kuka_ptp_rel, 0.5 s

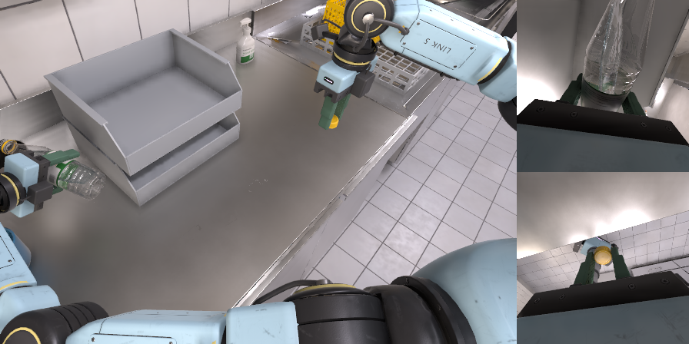R joints 101 -13 -80 58 -84 102 -150, 439 128 302, 0 0 -100, 67 -74 0, 30. L joints 8 63 17 51 -65 72 3, 439 657 143, 79 -42 -45, 33 -32 89, 61. Torso joints 373. Camera -41 342 698, 65 -12 -75, -7 -99 10

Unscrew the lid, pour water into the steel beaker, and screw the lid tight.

R: GRIP(21.7)
L: PTP_REL {A1 5.17, A2 1.21, A3 -3.71, A4 -4.01, A5 1.65, A6 4.48, A7 5.95}
L: GRIP(56.6)
